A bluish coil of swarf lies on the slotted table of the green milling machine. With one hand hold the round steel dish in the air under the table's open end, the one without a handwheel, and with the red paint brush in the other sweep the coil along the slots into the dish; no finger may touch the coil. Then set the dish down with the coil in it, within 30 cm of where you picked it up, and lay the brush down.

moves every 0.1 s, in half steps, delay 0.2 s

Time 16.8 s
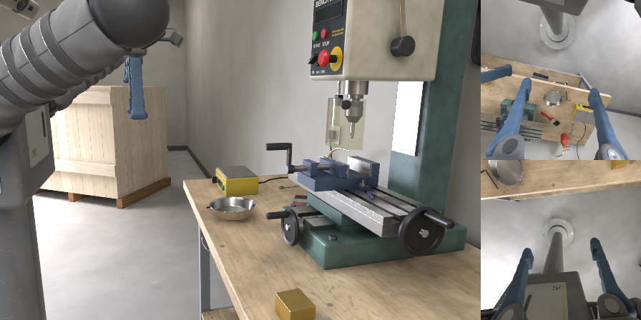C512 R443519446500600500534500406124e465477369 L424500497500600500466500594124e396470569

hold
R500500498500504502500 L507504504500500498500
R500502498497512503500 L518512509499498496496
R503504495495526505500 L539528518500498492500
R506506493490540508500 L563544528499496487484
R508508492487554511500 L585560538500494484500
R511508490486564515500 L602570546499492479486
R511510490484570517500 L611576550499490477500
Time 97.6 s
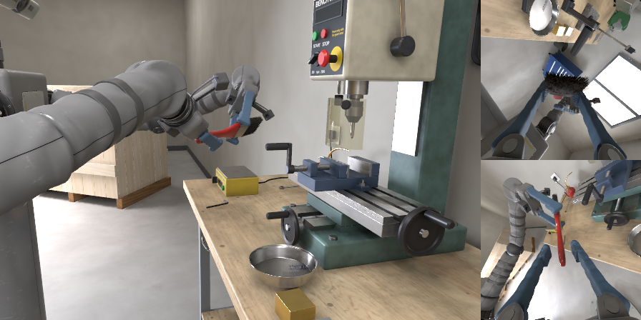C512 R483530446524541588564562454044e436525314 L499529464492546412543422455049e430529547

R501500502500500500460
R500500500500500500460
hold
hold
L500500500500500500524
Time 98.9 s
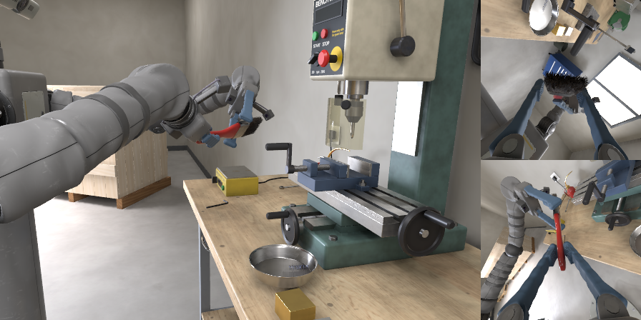C512 R483530448524541588563562454013e438526315 L499529464492546412543422455074e430529547

L503476544
L503470561e494476517
L505468561
R500498498 L502474552
R502492490498502500500 L490484533503504497500
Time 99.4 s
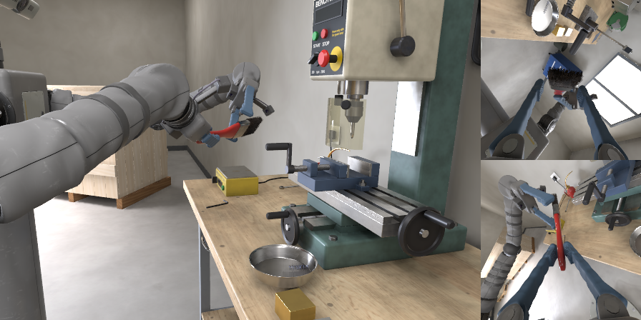C512 R483530448524541588563562454013e438526315 L499525471492546412543422455074e429527549

R507482481496504499500 L470494519509510490500
R514466462490508498500 L440502516515522479500
R522452446486512497500 L413506520524532471500
R528438431485514494500 L394512521530542462500
R530428421483516496500 L390518518535546457500
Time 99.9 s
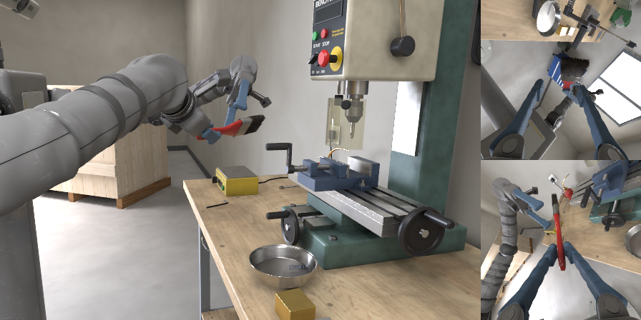C512 R485527444526543586562561451013e437525315 L494523477490551415535422449074e427523552

R531424415481516495500 L409532500538550456500
R532422413481516495500 L438546483538552454496
R531424415481516495500 L477564459538552456500
R530428419483516496500 L508576442538552454491
R525440434484514496500 L528584431538552454500
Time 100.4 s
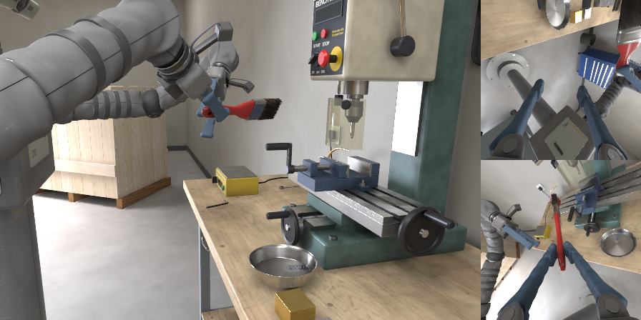C512 R491513428536553577558551437013e434518312 L476528478485574434492433426074e422518561

R519456449488510497500 L537588427538552454486
R512472470 L539588425538552454500
R506486485 L541586426537550451495
L542586424537550451500e537490418
R500498498500502498500 L542584424537550451495e533496417
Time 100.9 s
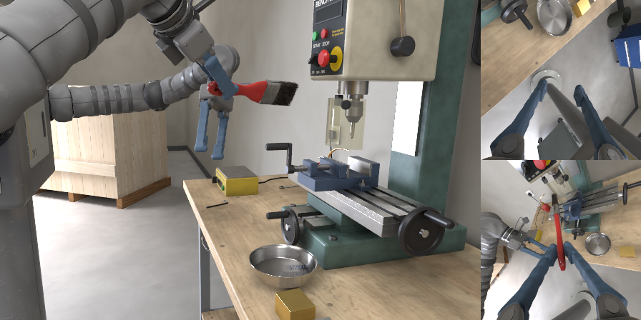C512 R495503417543559569554544429013e435514312 L482545464492592461448463423055e430511548

R500500500 L542584424537550451500
L542584424537550451495
L540584423537552451500
L542584422537552451495
L542584422537552451500
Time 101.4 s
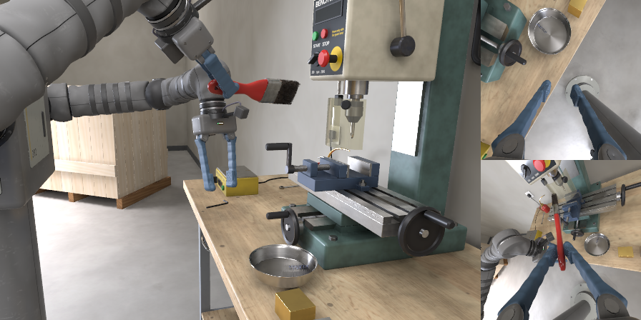C512 R495503417544558568554544428013e435514312 L490562449514598485418503443045e437509531

L542582422537550451495
L540576423534548453500
L536570431531544458495
L529554443525534467500
L520540460518524476500
